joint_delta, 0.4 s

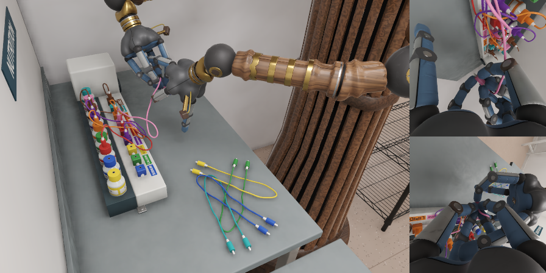R joints 76 34 -94 96 72 -88 -38, 538 -188 1075, -15 60 -79, 56 71 43, 0, tips 0 -10 178, 14 -1 179, 0 9 179, -7 0 179. L joints 59 20 -109 97 41 -43 -119, 532 -175 1041, 25 -73 -64, 94 33 0, 7, tips 0 13 161, 129 0 171, 2 -13 161, -120 0 175. Torso joints 709. Base. Camera 861 629 1562, -40 -67 -63, -86 51 1

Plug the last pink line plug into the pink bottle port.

R500500500500500500500501t500512493i480501488m500480487r521500487 L499500501500499499500523t500511503i511500492m496488503r474500483 B500500500
